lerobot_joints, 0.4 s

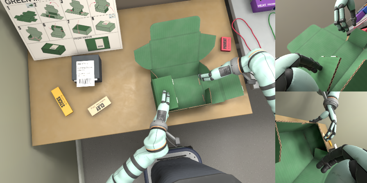R joints 47 28 -19 72 112 -94 -59, 556 -112 934, 29 26 -92, -25 95 19, 38, tips 13 13 105, 18 64 105, 4 65 105. L joints 18 29 -39 119 10 -63 64, 465 74 906, 43 -22 -88, -85 23 -47, 81, tips 12 17 99, 18 -83 106, 3 -90 105. Torso joints 292. Base. Camera 354 203 1810, 20 -3 -98, -15 -99 0
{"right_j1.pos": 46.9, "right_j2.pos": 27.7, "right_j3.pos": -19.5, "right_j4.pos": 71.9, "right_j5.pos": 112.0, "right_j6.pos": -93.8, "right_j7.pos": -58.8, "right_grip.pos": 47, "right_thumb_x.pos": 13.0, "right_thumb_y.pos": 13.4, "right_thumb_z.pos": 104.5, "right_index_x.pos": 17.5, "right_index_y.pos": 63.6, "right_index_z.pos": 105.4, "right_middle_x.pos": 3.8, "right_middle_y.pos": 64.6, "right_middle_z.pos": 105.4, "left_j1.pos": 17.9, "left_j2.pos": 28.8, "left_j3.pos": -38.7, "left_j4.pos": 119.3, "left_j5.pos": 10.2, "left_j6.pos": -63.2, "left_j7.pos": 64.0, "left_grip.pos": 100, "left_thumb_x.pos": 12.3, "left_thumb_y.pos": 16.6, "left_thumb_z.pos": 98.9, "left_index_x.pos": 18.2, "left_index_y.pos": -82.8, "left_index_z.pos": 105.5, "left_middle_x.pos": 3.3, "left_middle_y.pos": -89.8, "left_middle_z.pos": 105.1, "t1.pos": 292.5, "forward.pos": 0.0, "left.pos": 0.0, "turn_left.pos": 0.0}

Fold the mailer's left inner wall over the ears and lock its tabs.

{"right_j1.pos": 49.1, "right_j2.pos": 24.2, "right_j3.pos": -14.9, "right_j4.pos": 55.3, "right_j5.pos": 115.2, "right_j6.pos": -95.6, "right_j7.pos": -80.6, "right_grip.pos": 45, "right_thumb_x.pos": 13.0, "right_thumb_y.pos": 14.4, "right_thumb_z.pos": 104.5, "right_index_x.pos": 17.6, "right_index_y.pos": 63.6, "right_index_z.pos": 105.3, "right_middle_x.pos": 3.8, "right_middle_y.pos": 63.6, "right_middle_z.pos": 105.4, "left_j1.pos": 18.1, "left_j2.pos": 29.0, "left_j3.pos": -38.8, "left_j4.pos": 119.1, "left_j5.pos": 10.8, "left_j6.pos": -63.3, "left_j7.pos": 63.8, "left_grip.pos": 94, "left_thumb_x.pos": 10.3, "left_thumb_y.pos": 13.6, "left_thumb_z.pos": 99.9, "left_index_x.pos": 17.4, "left_index_y.pos": -73.3, "left_index_z.pos": 107.6, "left_middle_x.pos": 3.3, "left_middle_y.pos": -89.7, "left_middle_z.pos": 105.1, "t1.pos": 292.4, "forward.pos": 0.0, "left.pos": 0.1, "turn_left.pos": 0.0}
